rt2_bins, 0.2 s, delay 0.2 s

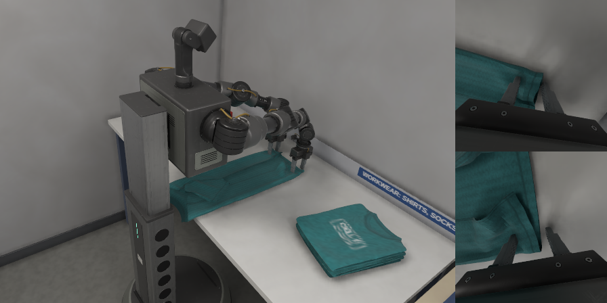R 644 -95 14, -6 0 -100, 100 -1 -6, 58. L 649 90 15, -5 0 -100, 100 0 -5, 43. Base. Camera -577 -1069 1046, 52 66 -53, 81 -59 6

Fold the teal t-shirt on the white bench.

0 125 128 128 128 130 128 174 125 128 128 128 131 128 186 128 128 128
